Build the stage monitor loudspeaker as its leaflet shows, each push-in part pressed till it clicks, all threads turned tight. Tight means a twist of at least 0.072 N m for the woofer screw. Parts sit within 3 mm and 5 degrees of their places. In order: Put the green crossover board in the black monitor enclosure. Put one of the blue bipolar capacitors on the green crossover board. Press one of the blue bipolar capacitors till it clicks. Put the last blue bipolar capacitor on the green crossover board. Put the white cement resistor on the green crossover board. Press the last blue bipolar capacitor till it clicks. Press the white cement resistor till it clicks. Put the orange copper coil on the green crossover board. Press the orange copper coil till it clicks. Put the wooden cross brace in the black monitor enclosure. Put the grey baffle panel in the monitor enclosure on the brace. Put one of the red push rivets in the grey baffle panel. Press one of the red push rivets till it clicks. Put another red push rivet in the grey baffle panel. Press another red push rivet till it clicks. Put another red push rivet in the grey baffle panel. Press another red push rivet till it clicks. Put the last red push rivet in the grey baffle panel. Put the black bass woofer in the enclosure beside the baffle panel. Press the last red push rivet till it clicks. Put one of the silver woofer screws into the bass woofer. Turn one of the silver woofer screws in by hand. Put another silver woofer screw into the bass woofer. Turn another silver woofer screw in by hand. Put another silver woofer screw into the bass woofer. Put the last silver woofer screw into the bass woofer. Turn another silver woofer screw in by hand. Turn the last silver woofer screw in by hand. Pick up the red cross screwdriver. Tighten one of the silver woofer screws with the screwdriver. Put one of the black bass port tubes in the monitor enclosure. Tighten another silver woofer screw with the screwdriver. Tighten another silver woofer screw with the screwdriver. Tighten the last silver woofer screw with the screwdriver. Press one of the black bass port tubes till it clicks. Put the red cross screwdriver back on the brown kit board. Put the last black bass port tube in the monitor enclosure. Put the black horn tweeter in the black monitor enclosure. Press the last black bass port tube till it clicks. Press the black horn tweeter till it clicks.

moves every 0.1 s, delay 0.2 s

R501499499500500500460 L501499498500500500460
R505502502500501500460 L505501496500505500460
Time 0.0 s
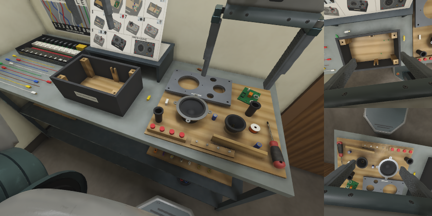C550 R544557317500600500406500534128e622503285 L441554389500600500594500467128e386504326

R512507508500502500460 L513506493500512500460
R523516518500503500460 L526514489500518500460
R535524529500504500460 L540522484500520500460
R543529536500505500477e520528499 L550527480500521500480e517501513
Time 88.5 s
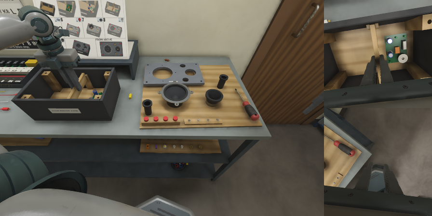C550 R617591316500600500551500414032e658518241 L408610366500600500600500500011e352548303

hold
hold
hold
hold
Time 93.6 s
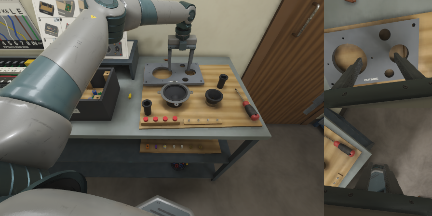C550 R617590315500600500551500414032e657518240 L524621416500600500600500503092e461539359

hold
L499500499
hold
hold
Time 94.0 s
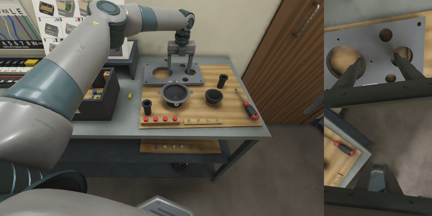C550 R617590315500600500551500414032e657518240 L524626416500600500600500503092e461542359

hold
hold
L497499500
hold
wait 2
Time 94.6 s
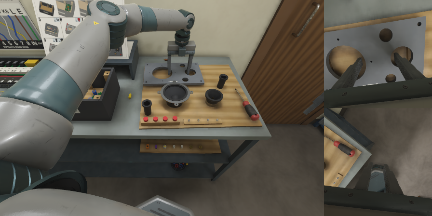C550 R617590315500600500551500414032e657518240 L523626416500600500600500503092e461542359

hold
L499499499500500500460
L499499499500500500460
L499499499500500499460
L499499499500500499490
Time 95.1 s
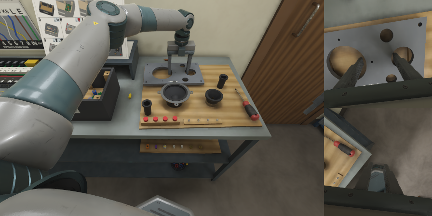C550 R617590315500600500551500414032e657518240 L523626417500600500600500503072e461542359

L499499499500500499490
L499499499500500499490
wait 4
R491499502 L499489499
R481499506 L498478498e501489499
R466499513 L496460493500501500500e495476497
R454498517 L493448484500503501500e489467496
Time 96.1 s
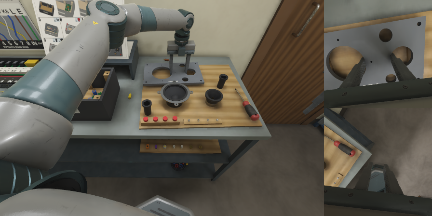C550 R616591316500600500551500414032e657517240 L523625416500600500600500503069e461542359

R446498520 L488448469500506501500e472463495
R445498520 L483456456500509500500e461465495
R454499517 L479468446499510500500e455470494
R466499513 L477474442499510500500e456475493
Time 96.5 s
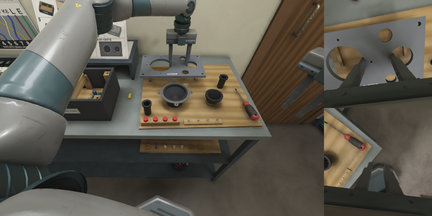C550 R600590322500600499551499414032e651513252 L521610410500600501600500499069e455531358

R482499506 L477478440499510501500e459477491
R492499502 L478479439499510501500e462480490
L478479438499510501500e465481489
L478479438499510501500e467484489
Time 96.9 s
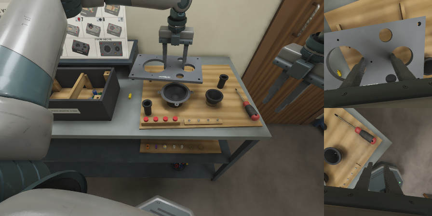C550 R590590326500600499551499414032e645510262 L514601390501600501599499486069e438520355

L478479439499510501500e470484488
L478480441499510501500e473485488
L482483451499508500500e479489490
L487488463499507500500e486492493
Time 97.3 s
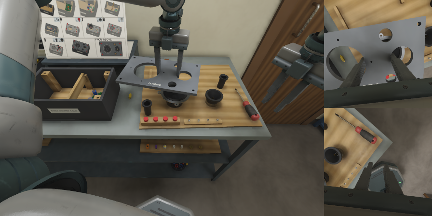C550 R589590326500600500551500414032e645510263 L506594369500600501597500474069e425514351

L493493479
L497496491
hold
hold
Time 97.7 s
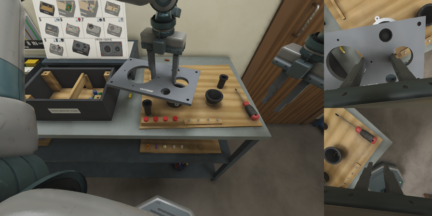C550 R589590326500600500551500414032e645510263 L502591357501600500594499467069e418510348

L499498499500500501500
hold
hold
hold
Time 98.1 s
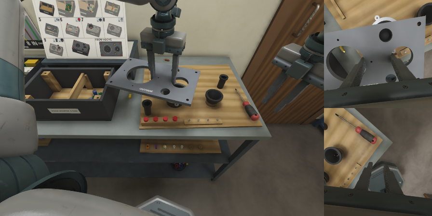C550 R589590326500600500551500414032e645510263 L502591357500600500594500467069e418510347

hold
R501499498 L500498499
L501498498
hold
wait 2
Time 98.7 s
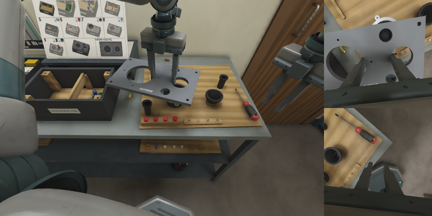C550 R590590326500600500551500414032e645510262 L502591357500600500594500467069e419510347

hold
B499503502
B495511510
R499499499 B489523520
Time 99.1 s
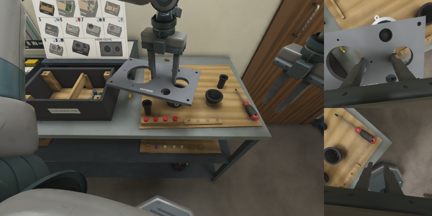C550 R590590326500600500551500414032e645510262 L503591357500600500594500467069e419510348

R495498499500500499500 B484535531
B479545540
B475552547
B472557551
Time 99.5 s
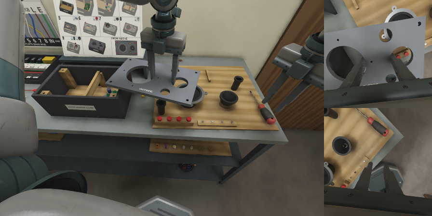C550 R589591326499600500551500414032e647510260 L502590357499600500594500467069e422510349

B472559553
B472557552
B474553549
B477548544
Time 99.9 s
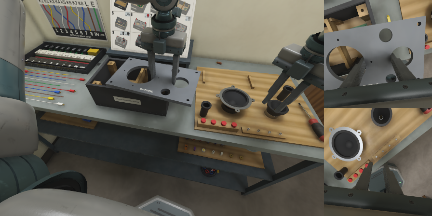C550 R590590326500600500551500414032e649510259 L503590357500600500594500467069e425510349

B481540536
B486529527
B492517516
hold
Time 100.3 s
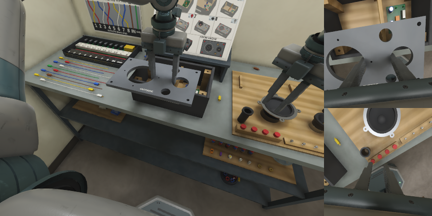C550 R590590326501600499551499414032e649510261 L503591357501600500594499467069e423510348

hold
hold
hold
hold
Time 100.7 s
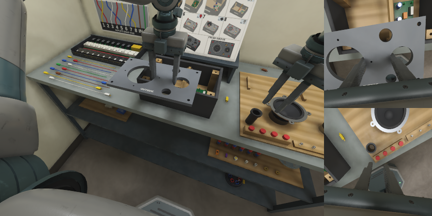C550 R590591326500600500551500414032e645510262 L503591357500600500594500467069e419510348

L497498499
hold
hold
hold
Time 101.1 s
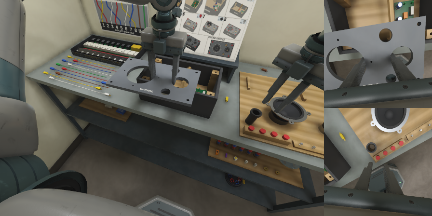C550 R590590326500600500551500414032e645510263 L503591357500600500594500467069e419510348

hold
hold
R498507498
R498518498
R497535497500501500500
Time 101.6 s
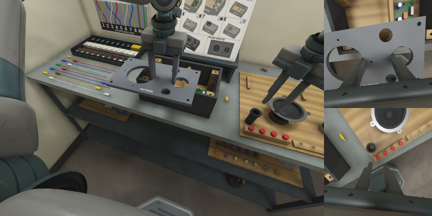C550 R590591326500600500551500414032e645510263 L503591357500600500594500467069e419510348

R497545497
R497544497
R498533498501501500500
R499518498
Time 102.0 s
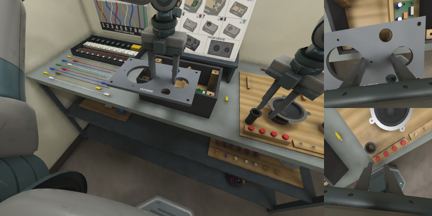C550 R589601326500600499550499413032e646515265 L503591357500600500594500467069e419510348

hold
hold
hold
hold
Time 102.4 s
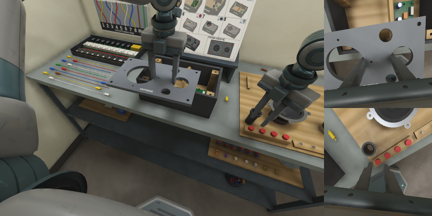C550 R589610325500600500549500413032e647519267 L503591357500600500594500467069e419510348

R499506500
R499514500e498504506
R499525500e498512510
R499531500500500500500e498514511
R500531499e500518510
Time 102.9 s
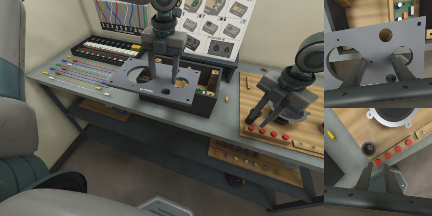C550 R588612325500600500549500413032e646520268 L503591357500600500594500467069e419510348

R500524499
R500513499
hold
R499500499
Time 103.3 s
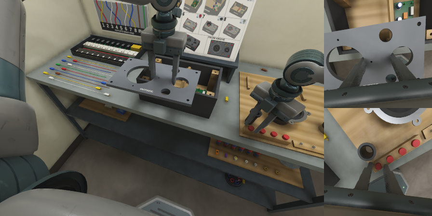C550 R588622325500600500549500413032e646525270 L503591357500600500594500467069e419510347

hold
hold
R500499499500500500468
hold
hold
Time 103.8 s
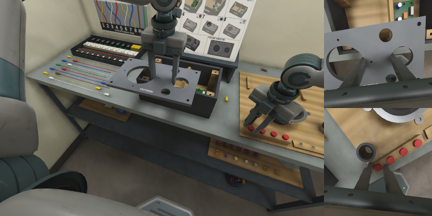C550 R588624325500600500549500413032e646526271 L503591357500600500594500467069e419510348

hold
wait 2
R499491499 L506497504
R499480499 L515496511
R500463499500501500500 L528494522
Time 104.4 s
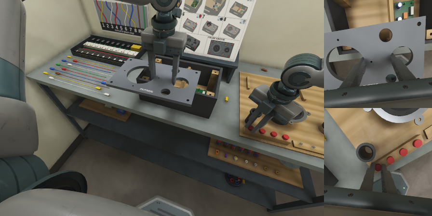C550 R588624325500600500549500413018e646526271 L503591357500600500594500467069e419510348

R502451499500502500500 L538493530
R505442498500503500500e499472484 L545492535501501500500
R509440496500504500500e499471481 L547492537
R514440495500504500500 L546497536
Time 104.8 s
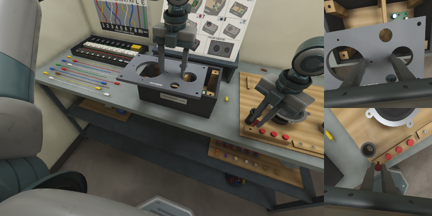C550 R589611325500600500548500412018e647521268 L513589365500600499594500467069e427511350

R517444494500504500500 L541504533501501500500e550511506
R517455494499504500500 L528513522e535513505
R513467495 L514517511e519512504
R507482497 L503513503e506509503
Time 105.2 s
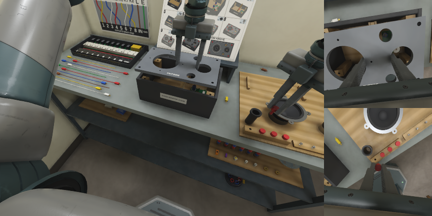C550 R594591324500600500544501410018e647511260 L528589378500600499594500466069e445513353

L498506500e502505502
Le502502501
R499499499
hold
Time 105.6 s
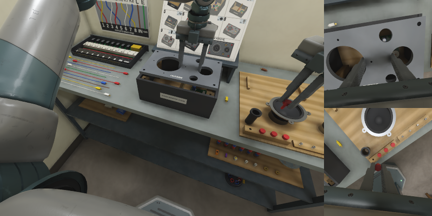C550 R597585323500600500542500409018e648509256 L530594380500600500594500466069e449516354

L499499499500500501500
L497501498497501503500
L495503498495501506500
L496506498495501506500
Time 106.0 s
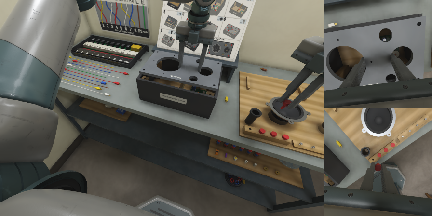C550 R596585323500600499542500409018e648509256 L530594380500600499594500465069e449516354

L498507499
L499507499
L499505500
L500503500
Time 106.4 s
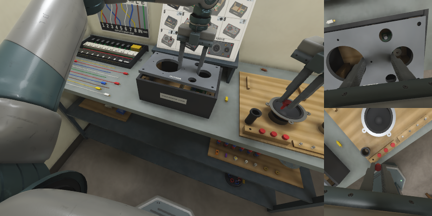C550 R596585323500600499542500409018e647509256 L529597379494600494593504464069e453518355

L502502500
L504500501
L504500501
L502500500501500499500
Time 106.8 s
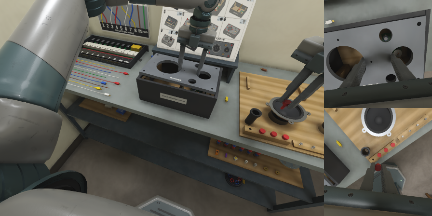C550 R596585323500600500542500409018e648509256 L530599380494600494593504464069e454520355

L502502500502500498500
L502504500503500497500
L502504500503500497500
L501504500503500497500
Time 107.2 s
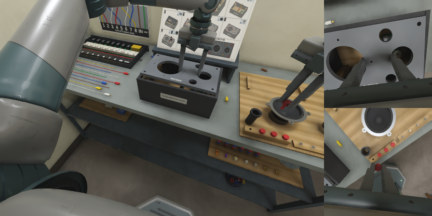C550 R597585323500600500542500409018e648509256 L531600380495600495593503464069e454520356

L501504500502500498500
L501504500502500498500
L500504499
L500504499501500499500
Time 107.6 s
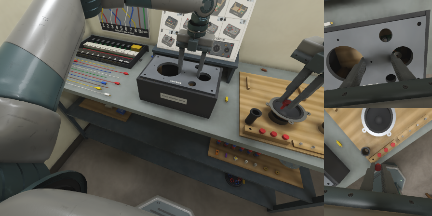C550 R597585323500600500542500409018e648509256 L530602380499600499594501465069e451521356

L499503499
Le501500500
hold
hold
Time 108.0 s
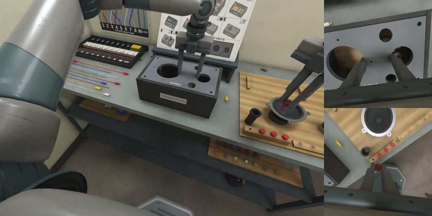C550 R597585323500600499542500409018e648509256 L530603380500600499594500465069e450521356

hold
L499501499501500499517
hold
hold
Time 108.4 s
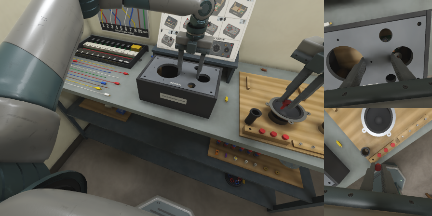C550 R596585323500600500542500409018e648509256 L530603380500600499594500465069e450521356

L499499499500500500500
hold
hold
hold
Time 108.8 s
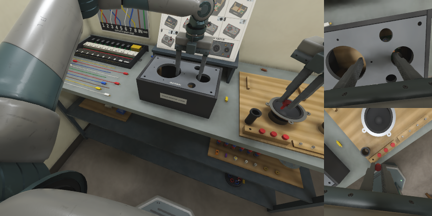C550 R596585323500600499542500409018e648509256 L530604380500600500594500465086e449521356

hold
hold
hold
L498499499
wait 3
R492499504 L499491500
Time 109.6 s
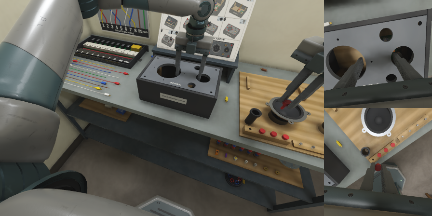C550 R596585323500600500542500409018e648509256 L530603380500600500594500465086e449521356

R484498509 L498482501500501500500
R469498517 L494467506500508500500
R458497524 L487460513500515500500e494487495
R450497529501500500500 L476467525500519500500e487493497
R448497531 L467481535500521500460e483504501
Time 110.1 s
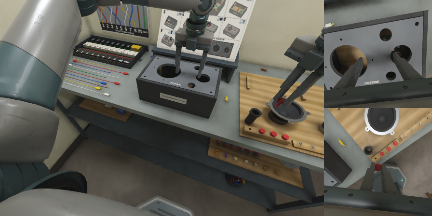C550 R592585326500600499542499409018e644508261 L529598381500600500593500462086e448519355

R447497531 L461494541500521500460e481512504
R447498531 L461500542500521500461e483514504
R447497530 L468502534500521500500
R449498530 L477502524501520500500
